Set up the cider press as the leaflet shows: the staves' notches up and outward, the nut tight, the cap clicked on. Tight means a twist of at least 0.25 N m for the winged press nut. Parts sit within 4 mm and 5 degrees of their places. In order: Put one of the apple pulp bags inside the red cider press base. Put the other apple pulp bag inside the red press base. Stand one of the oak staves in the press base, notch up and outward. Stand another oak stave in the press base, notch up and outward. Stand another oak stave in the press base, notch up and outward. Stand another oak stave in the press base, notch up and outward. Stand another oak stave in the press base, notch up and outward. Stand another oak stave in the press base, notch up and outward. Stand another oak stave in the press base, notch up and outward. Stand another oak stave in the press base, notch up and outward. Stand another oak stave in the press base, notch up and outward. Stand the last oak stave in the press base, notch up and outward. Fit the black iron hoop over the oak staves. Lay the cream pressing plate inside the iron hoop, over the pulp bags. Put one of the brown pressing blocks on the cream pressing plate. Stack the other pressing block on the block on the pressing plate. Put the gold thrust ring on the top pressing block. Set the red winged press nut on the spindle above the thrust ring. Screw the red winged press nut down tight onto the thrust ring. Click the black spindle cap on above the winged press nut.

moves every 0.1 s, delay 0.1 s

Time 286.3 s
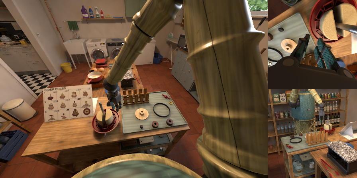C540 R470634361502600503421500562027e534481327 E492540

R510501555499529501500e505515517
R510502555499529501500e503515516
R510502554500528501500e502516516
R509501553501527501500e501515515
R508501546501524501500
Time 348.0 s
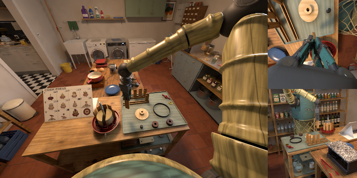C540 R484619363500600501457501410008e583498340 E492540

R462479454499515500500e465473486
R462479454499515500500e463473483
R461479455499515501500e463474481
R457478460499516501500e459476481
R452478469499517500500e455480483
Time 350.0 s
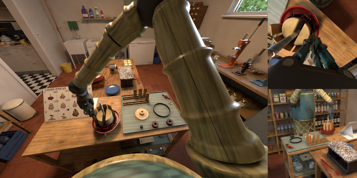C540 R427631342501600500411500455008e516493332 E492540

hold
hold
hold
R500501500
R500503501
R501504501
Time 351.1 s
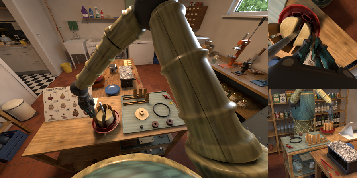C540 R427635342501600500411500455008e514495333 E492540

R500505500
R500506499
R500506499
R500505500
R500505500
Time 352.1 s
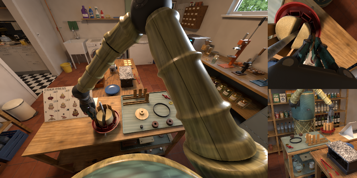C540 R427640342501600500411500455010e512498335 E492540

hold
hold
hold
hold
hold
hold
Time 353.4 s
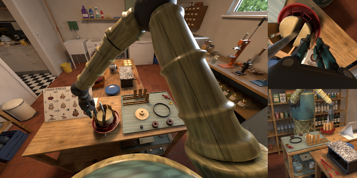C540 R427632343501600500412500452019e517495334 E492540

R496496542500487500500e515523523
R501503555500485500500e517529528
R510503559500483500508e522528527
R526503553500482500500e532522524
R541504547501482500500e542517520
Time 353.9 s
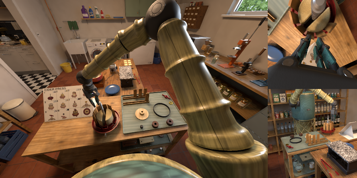C540 R429630369501600499429500430025e530508348 E492540

R549503542501483500500e547513516
R551503539501483500500e549512513
R551503539501483500500e549512511
R551504538500483500500e547514509
R551503538500483500500e545514506
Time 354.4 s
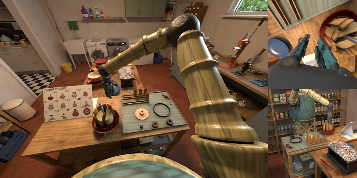C540 R456632392500600500456500410027e556516355 E492540

R551503538501483500500e543515505
R552503538501483499500e542516504
R551503538500484499500e539517502
R551504538500484500500e537518501
R551503538501483500500e535517500
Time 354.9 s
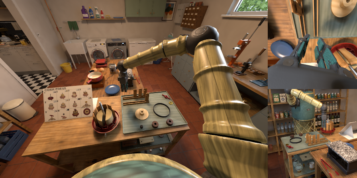C540 R484634413500600499487499401027e579525357 E492540

R546502534501485499500e529516500
R537504527501488499500
R523510517500492500500
R510515508500496500500
R503512503
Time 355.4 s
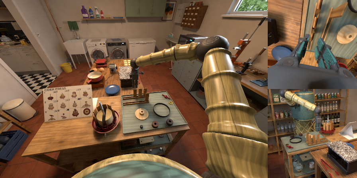C540 R504638427499600499510499400027e590533358 E492540

R500505500
R499501499
R499501499
R499502500
hold
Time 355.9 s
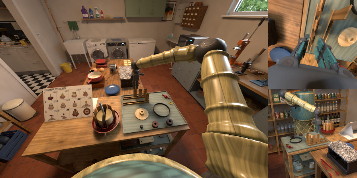C540 R504641428500600500510500401027e589534358 E492540

hold
hold
R500505500500499500500
R500511500500498499500
R500517499500497499500
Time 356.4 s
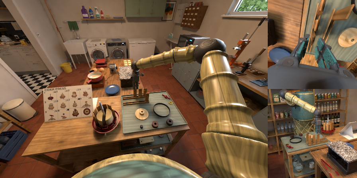C540 R504643428500600500512500401027e588535359 E492540

R500519499501497500500e500511504
R500517499e500511504
R500512500e499508503
R499506500500500500500
hold
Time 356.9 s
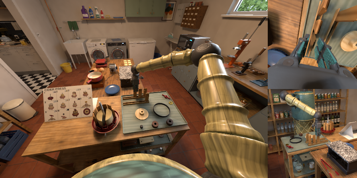C540 R504651428500600500514500401027e588539360 E492540

R500499499
R500500499500500500473
R500500500
hold
hold
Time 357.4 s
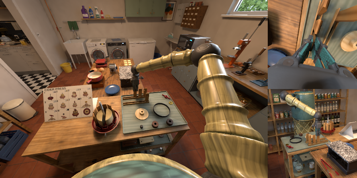C540 R504651428500600500514500401008e588539360 E492540

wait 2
R500492500
R499484499
R499474498
R497469494500501500500
R491471480500503500500e504481492
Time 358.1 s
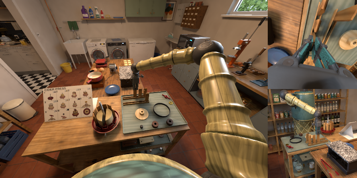C540 R504643427500600501514501401008e589533358 E492540

R484478464500505500500e502479491
R478480453499507500500e498475490
R474478446499508500500e495471488
R472477443499509499500e492470488
R473477442499509500500e490471487
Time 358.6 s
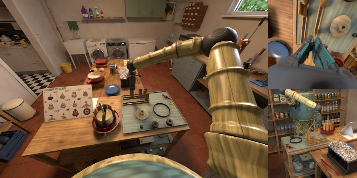C540 R494630404500600501502501400008e588518351 E492540

R473477443499508500500e488471487
R473477443499508500500e486472487
R473477443499509500500e483471486
R473478442499509500500e481471485
R473477442499509500500e480472484
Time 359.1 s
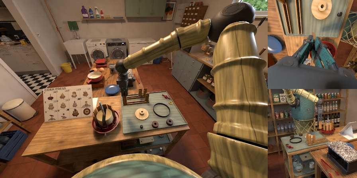C540 R480618373501600501485501401008e580501343 E492540

R473478442498509500500
R472477443498508500500
R469477446499508500500e472474482
R460478454499509500500e464478485
R450480464499510500500e454483487
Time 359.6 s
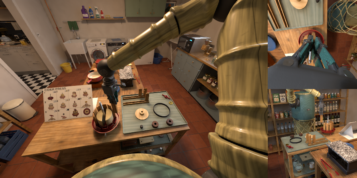C540 R464605343501600501469501405008e564486333 E492540

R441487479499510500500e447491493
R440497490499508501500e444500498
R453520496499506501500e449509505
R471542499500504501500e457516510
R486553500e466520512
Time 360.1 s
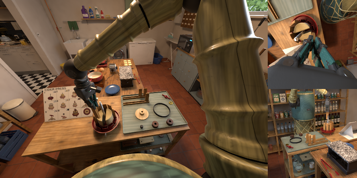C540 R437607334502600499456500410008e536487333 E492540

R495554500e473520512
R499544500e480516509
R500529500e486511506
R500515500
R500506500
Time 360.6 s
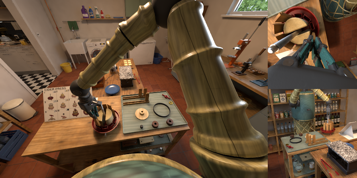C540 R435629334501600499455500411008e526494337 E492540

R500503500
R500502500
R500502500
hold
hold
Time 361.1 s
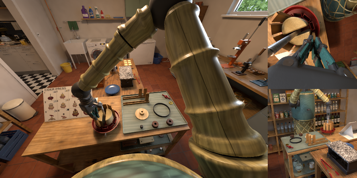C540 R435631334501600499455500411008e526495337 E492540

hold
R500501500
R500503501
R500504501
R501504501
R501505501
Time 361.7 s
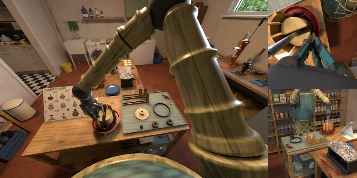C540 R435632335501600499455500411008e525496338 E492540

R500505500
R500505500
R500505500
R500506500
R500506500
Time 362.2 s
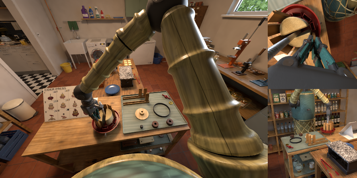C540 R435636335501600499455500411008e523497338 E492540

R500505500
R500505500
R500505500
R500505500e499504503
R500505500
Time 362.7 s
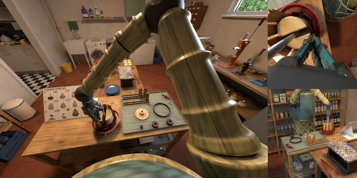C540 R435639335501600499455500411008e522498339 E492540

R500505500
R500504500500500500514
R500502499500500500511
R500499500
hold
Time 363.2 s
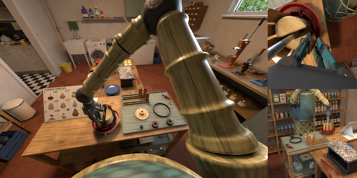C540 R435640335501600499455500411019e522499340 E492540

hold
hold
hold
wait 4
R500493500
R500485499
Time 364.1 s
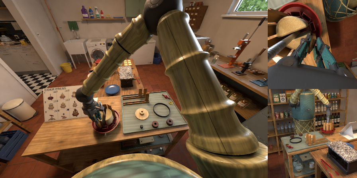C540 R435639335501600499455500411019e522498339 E492540

R502477499500499500500
R508475500500497500500e520490498
R522483500500495500500e529491500
R538495500500495500500e535492501
R552501504500493500500e544494502
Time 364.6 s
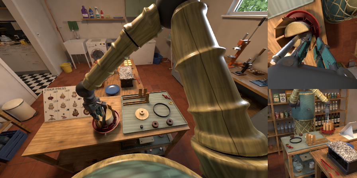C540 R445630335501600499460500408019e535493338 E492540

R558502512500492500508e553496504
R554502527500492500500e555505508
R546503542500492499500e553513512
R539504551500492499500e548519513
R534504555500492499500e543520512
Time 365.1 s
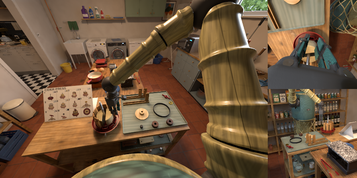C540 R472631351500600499475499403027e564497343 E492540

R534503556500492499500e539521510
R534503557501492500500e536521508
R534503558501492500500e534521507
R533503557501492500500e530522507
R533503557501492499500e526522506
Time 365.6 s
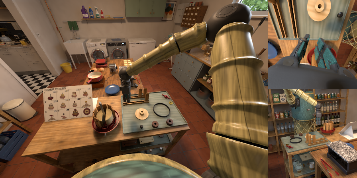C540 R490633383500600499490499400027e585509348 E492540

R533503556501492499500e522521506
R533503557501492500500e520522506
R532503556501492500500e517522506
R533503556501493500500e514523507
R532503554501493500500e510521507
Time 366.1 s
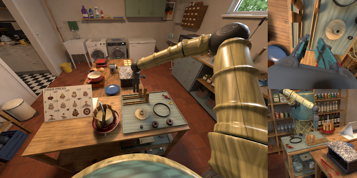C540 R509634413500600499506499400027e596522351 E492540

R527503547501493500500e505518507
R521504537501495499500e502516506
R512509522502497499500
R503514509
R499511502501500500500
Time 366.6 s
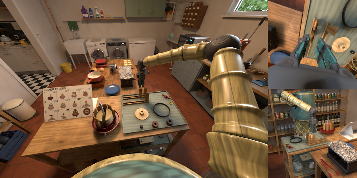C540 R518639429500600500514500401027e597530354 E492540

R499504501
R499501500
R499501499
hold
R500501500
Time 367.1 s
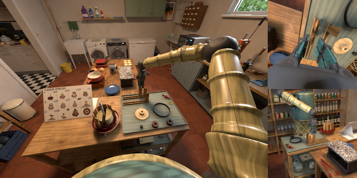C540 R518641430500600500514500401027e597531355 E492540

hold
hold
hold
R499504500
R499510500500499500500
R499516500
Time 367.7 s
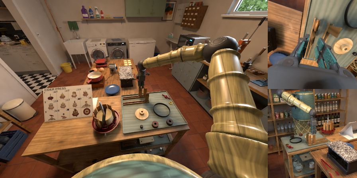C540 R518642430500600500514500401027e596532355 E492540

R499519500
R500517499
R500512499e500508503
R499506499
hold
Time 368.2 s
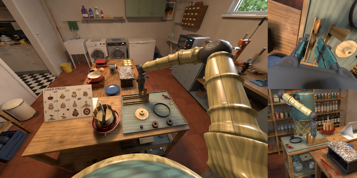C540 R518651430500600500514500401027e595536357 E492540

hold
R500499500500500499473
hold
hold
hold
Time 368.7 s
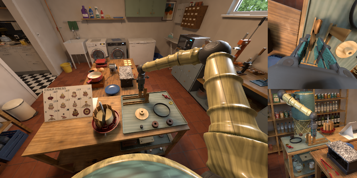C540 R518651430501600500514500401008e595536357 E492540

hold
hold
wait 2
R499493500
R499485499
R499475498
